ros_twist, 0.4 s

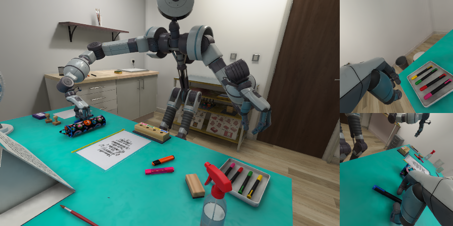R 661 -327 0, 6 1 -100, -13 99 0, 14, tips 24 34 133, 26 83 135, 9 54 93. L 477 647 179, 0 0 -100, -17 -99 0, 16, tips 21 -39 154, 34 -76 155, 9 -76 154. Base. Camera 1219 707 466, -79 -50 -34, -55 83 6

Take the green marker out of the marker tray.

right_twist: {linear: {x: 0.000, y: 0.000, z: 0.113}, angular: {x: 0.00, y: 0.00, z: 0.00}}
right_gripper: {position: 0.015}
right_thumb: {thumb_x: 0.000, thumb_y: 0.000, thumb_z: 0.000}
right_index: {index_x: 0.000, index_y: 0.000, index_z: 0.000}
right_middle: {middle_x: 0.000, middle_y: 0.000, middle_z: 0.000}
left_twist: {linear: {x: 0.000, y: 0.000, z: 0.000}, angular: {x: 0.00, y: 0.00, z: 0.00}}
left_gripper: {position: 0.016}
left_thumb: {thumb_x: 0.000, thumb_y: 0.000, thumb_z: 0.000}
left_index: {index_x: 0.000, index_y: 0.000, index_z: 0.000}
left_middle: {middle_x: 0.000, middle_y: 0.000, middle_z: 0.000}
cmd_vel: {linear: {x: 0.000, y: 0.000}, angular: {z: 0.000}}
